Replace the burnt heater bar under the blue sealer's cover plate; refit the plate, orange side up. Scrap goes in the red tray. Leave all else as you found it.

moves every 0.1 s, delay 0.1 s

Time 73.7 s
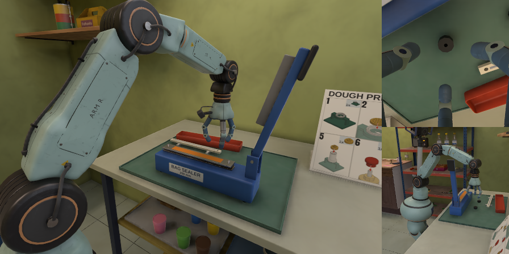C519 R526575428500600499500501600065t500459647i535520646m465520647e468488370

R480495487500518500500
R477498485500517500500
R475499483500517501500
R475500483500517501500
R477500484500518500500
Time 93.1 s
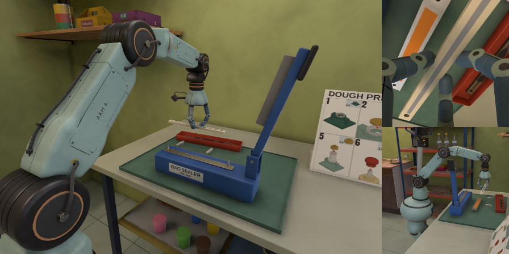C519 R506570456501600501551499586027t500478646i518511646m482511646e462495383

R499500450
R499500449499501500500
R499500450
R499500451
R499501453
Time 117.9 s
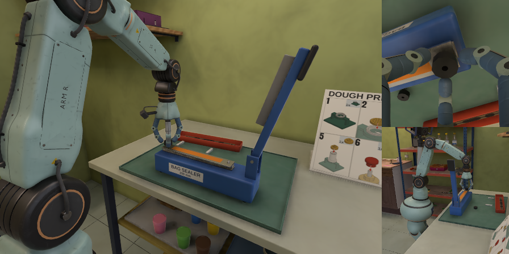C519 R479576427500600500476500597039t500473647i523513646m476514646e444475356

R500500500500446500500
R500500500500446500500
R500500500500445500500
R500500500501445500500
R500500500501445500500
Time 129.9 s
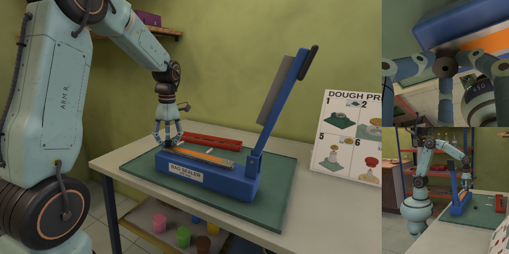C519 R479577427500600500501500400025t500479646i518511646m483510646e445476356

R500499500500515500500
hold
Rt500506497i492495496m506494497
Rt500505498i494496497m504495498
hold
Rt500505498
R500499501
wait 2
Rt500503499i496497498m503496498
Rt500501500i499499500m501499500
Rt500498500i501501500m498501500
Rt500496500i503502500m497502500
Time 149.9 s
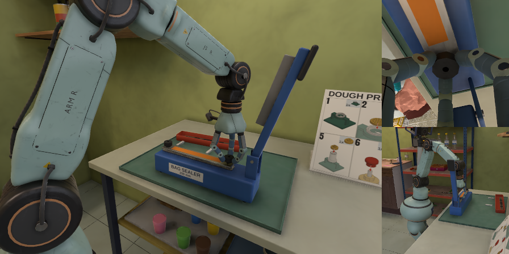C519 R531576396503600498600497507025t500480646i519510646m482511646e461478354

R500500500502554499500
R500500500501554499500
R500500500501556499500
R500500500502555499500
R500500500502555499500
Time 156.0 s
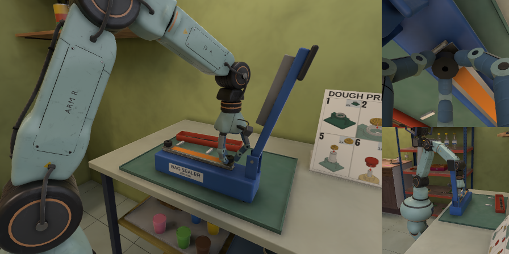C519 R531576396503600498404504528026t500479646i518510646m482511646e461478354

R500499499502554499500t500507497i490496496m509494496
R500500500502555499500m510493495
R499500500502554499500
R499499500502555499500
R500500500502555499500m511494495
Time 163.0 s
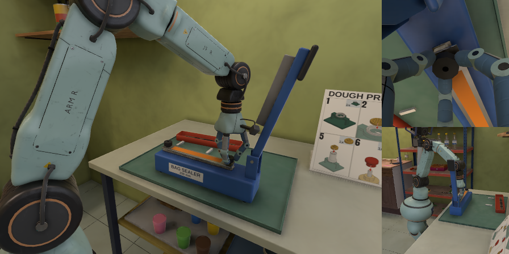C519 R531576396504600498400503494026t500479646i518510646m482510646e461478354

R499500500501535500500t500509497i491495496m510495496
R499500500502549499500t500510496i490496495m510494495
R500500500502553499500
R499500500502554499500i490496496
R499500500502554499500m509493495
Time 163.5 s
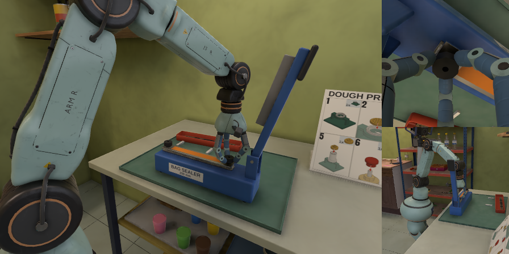C519 R531577396504600498417504556025t500479646i518510645m482511646e461478354

R499500500502555500500
R500500500502555500500
R500500500502555499500
R500500500502555499500
R500500501502555499500
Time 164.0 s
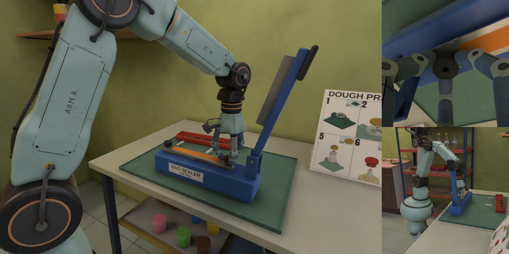C519 R531577396503600498505502600025t500479646i518510646m482511646e461478354

R500500501501555499500
R500500500502554499500
R500500500502554499500
R501500500502554499500
R501500500502554499500
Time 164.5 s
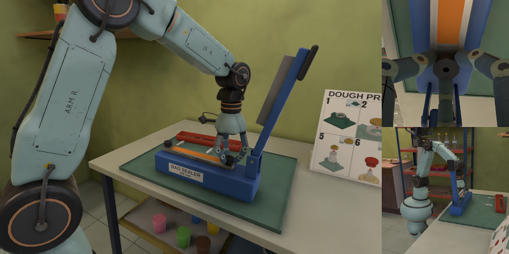C519 R530577396503600498589498546025t500480646i518510646m482511646e461479354

R500499500502555498500
R500500500501554498500t500508497i490496496m510492495
R501500499501555499500
R501500499502554499500
R500500499502554499500
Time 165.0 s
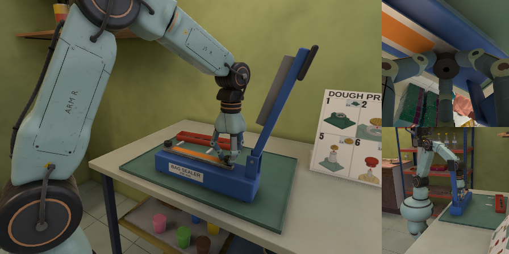C519 R530577396503600498585496447025t500480646i518510646m482511646e461479354

R500500499502554499500
R500500499501555499500
R500500499501555499500
R500500499501555499500
R500500499501554499500
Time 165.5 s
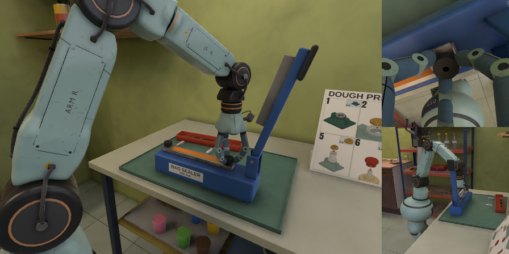C519 R531577397503600498498498400025t500479646i518510646m482510646e461479354

R499500499501542499500
R499500499501520499500
R499500499500505500500
hold
hold
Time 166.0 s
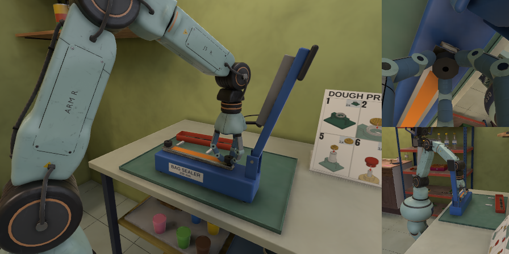C519 R531577396503600499443501418026t500479647i518510646m482510646e461478354

Rt500505499i495498498m505497498
Rt500499500i500499500m501500500
Rt500498500i502501500m498501500
Rt500496500i503502500m496502500
R500500500t500496500i504503500m496502500
Ri503502500
Rm498501500
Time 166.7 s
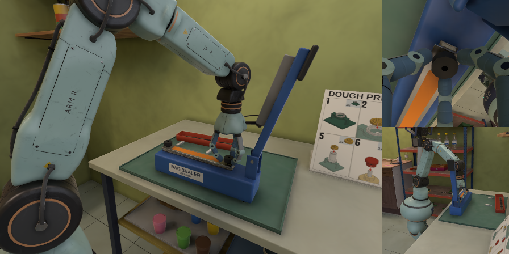C519 R531577396503600498443500418035t500474647i522512646m478512646e461478354

Ri501501500m499501500
R500500500499488499500m499501500
R500499500498466499500
R499498500496451499500i501501500
R499498500495446499500
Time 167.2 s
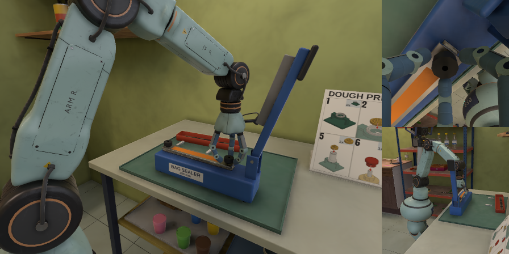C519 R531576396505600497473499404038t500473647i523513646m476513646e461478354

R500498501496445500500
R500499500496445502500
R500500500496446502500
R500500500496445502500
R500499500496446503500
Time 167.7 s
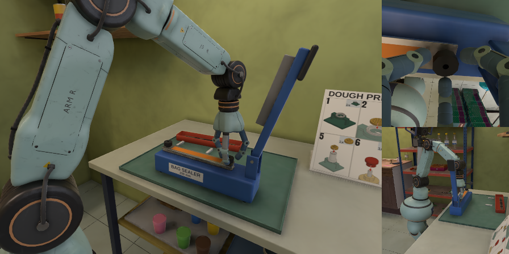C519 R530576396507600496569492428039t500473647i524514646m476513646e460478354

R500500500496446503500
R501500500497446502500
R500500500497446502500
R500500500496446502500
R500500500496446502500
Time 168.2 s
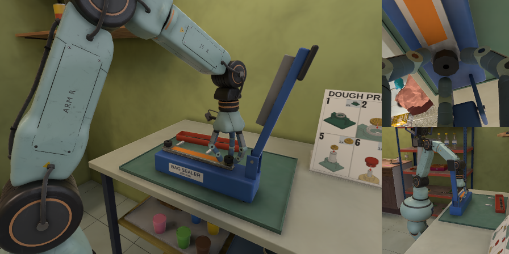C519 R530576396507600496597494523039t500473647i524514646m476513646e459478354

R500500501496446503500
R500500500496446503500
R500500500496445502500
R500500500496446502500
R500500500496446502500
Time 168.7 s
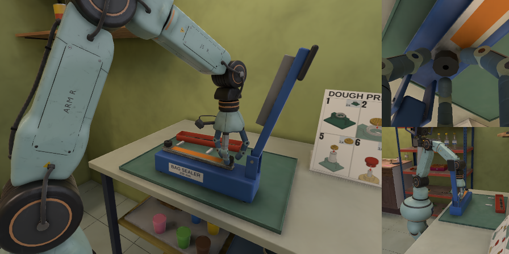C519 R531576396507600496531502595039t500473647i524514646m476513646e460478354

R500500500496446502500
R500500500496446502500
R500500500496445503500
R500501500497446503500
R500501500498446503500
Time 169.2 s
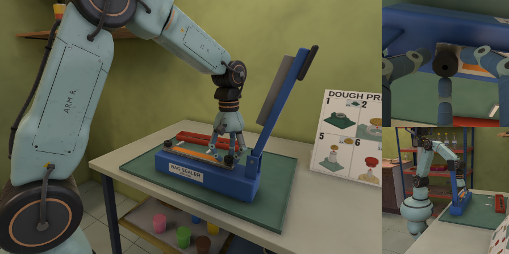C519 R531576396507600496434507575039t500473647i524514646m476513646e460478354

R500502500498446504500t500506499i496498500m504498500
R501502500499446504500
R501502500499458503500t500506500i496498500m504498500
R500501499500481501500t500504500i496498500m504498500
R499500500500494500500t500499500i496498500m504498500
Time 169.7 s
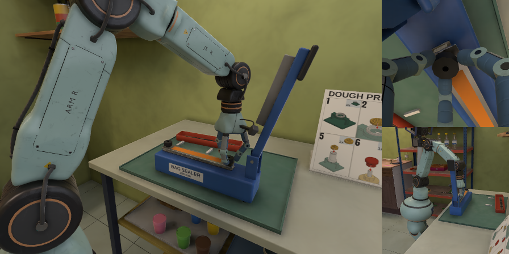C519 R531577396503600498400503496029t500478647i520512646m480511646e461479354

Rt500502499i499499499m502499499
Rt500506498i495497498m506497497
Rt500511496i491495495m510495495
Ri490494495m511494495
R499500500501513500500t500511495i489494494m512493494
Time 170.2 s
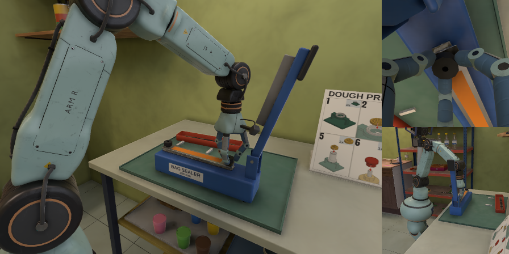C519 R531577396503600498400503494026t500479647i518510646m482510646e461478354

R499500500501534500500
R500500500501549499500t500511495i488495495
R500500500502555499500
R499500500502555499500
R499500500502555499500
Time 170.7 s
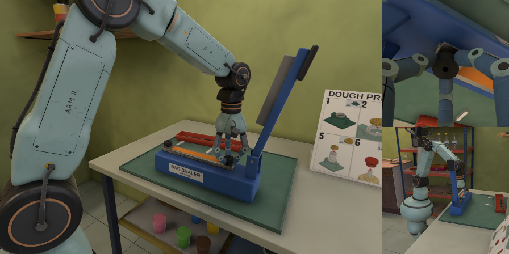C519 R531577396503600498424504565025t500480646i518510646m482511646e461478354

R500500501502554499500
R500499500502555499500m511491494
R500499500502554499500
R500500500502555499500
R500500500502555499500
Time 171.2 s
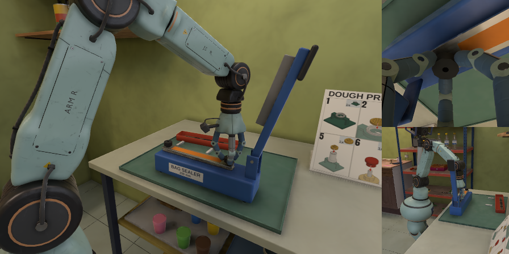C519 R530577396503600498516501599025t500480646i518510646m482511646e461478354

R500499500502554499500
R501499500502555499500
R501500500502555499500
R500500500502555499500
R500499500502555499500
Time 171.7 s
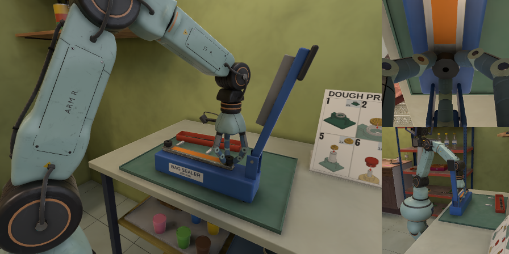C519 R530577396503600498593498536025t500480646i518510646m482511646e461479354

R501499499502554499500
R501500499501554499500
R500500499501554499500
R500499499502554498500t500510496i487496494m511490493
R500499499502555498500
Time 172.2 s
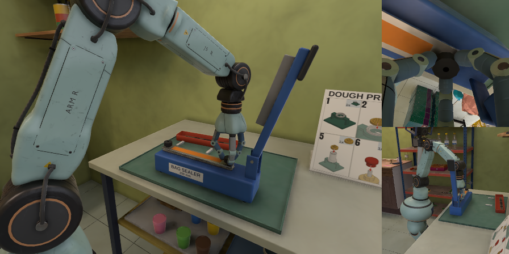C519 R531577397503600498580497440025t500480646i519510646m482511646e461479354

R500500499501556499500
R500499499501554499500
R500499499502555499500
R500500500500493500500i485499494m509488494
Ri484501494m507486494
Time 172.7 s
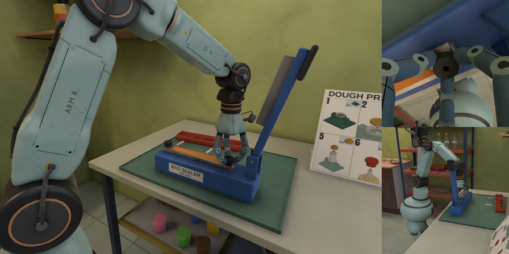C519 R531577396503600499501499400025t500480646i520507646m484512646e461479354

hold
Ri488495494m512490493
hold
Rt500508497i491496496m510492495
Rt500503499i496499499m504497499
Rt500499500i501501500m499500500
R499500499t500497500i502502500m497501500
Rt500496500i503503500m496502500
hold
Rt500498500m498501500
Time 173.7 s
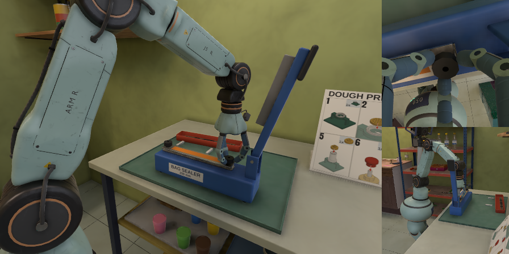C519 R531577396503600498525498403031t500477646i520513646m478511646e461479354

Rt500498500i502500500m499501500
R500499500t500498500i502500500
R499494501498500497500t500498500i502500500m500501500
R497487502497499495500m500501500
R489482506500495494500
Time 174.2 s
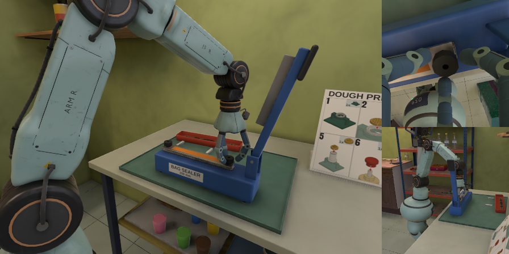C519 R530575397506600496525495403037t500473646i523514646m477513646e460478354

R481480511504490495500i501500500
R476478514506488496500
R474476515507487496500t500495500i505502500m495503500
R472472516507486496500t500492500i507504500m493505500
R471469516507486495500
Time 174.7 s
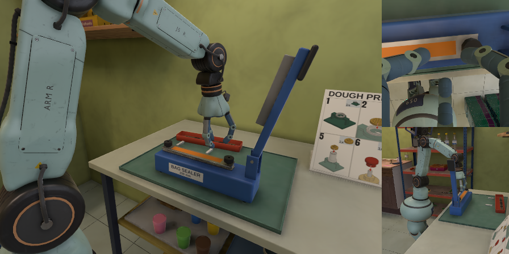C519 R519563403515599507544500410043t500470646i526515646m474514647e447473347

R471468516507486495500
R474471514506487495500
R480477511505490497500m499500500
R487485507503494498500
R495493504502497499500
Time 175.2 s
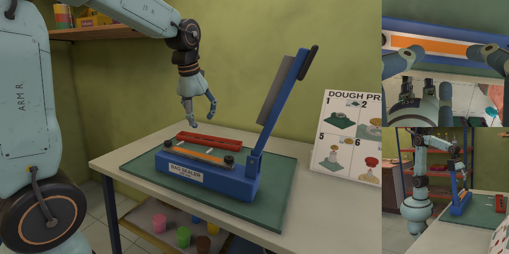C519 R506548411520596522563505422054t500465646i530518646m469518647e434471336

R499498502
hold
hold
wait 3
R500501500
hold
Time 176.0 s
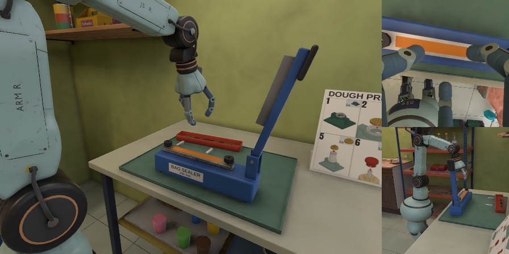C519 R505547412520595524564506423055t500465646i530518646m469518647e433470334

hold
hold
hold
hold
hold
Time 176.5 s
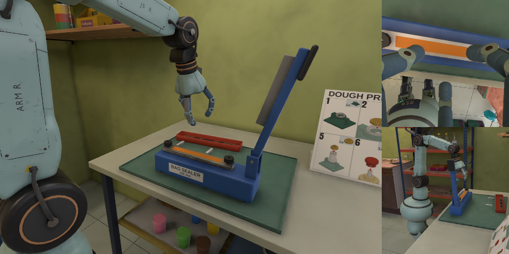C519 R505547412520595524564506423055t500465646i530518646m469518647e433470334

hold
hold
hold
hold
hold
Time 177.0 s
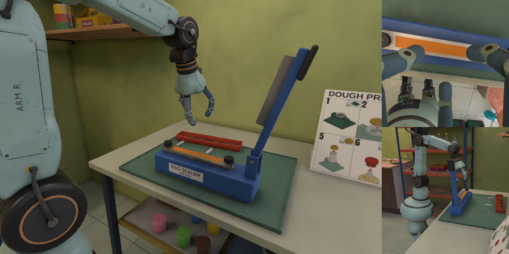C519 R505547412520595524564506423055t500465646i530518646m469518647e433470334

done
